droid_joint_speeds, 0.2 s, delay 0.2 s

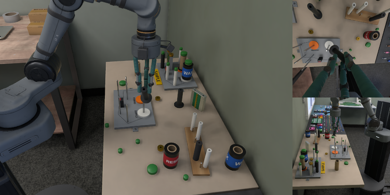R joints -21 59 23 87 -32 86 111, 477 -192 202, -9 -7 -99, 16 -99 6, 28. Torso joints 711. Base. Camera 11 -723 718, 52 58 -62, 75 -66 0

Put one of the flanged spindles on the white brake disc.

[0.14, -0.86, 0.46, -0.70, -1.01, 1.11, 0.14, 0.84, 0.000, 0.000, 0.000, 0.00]
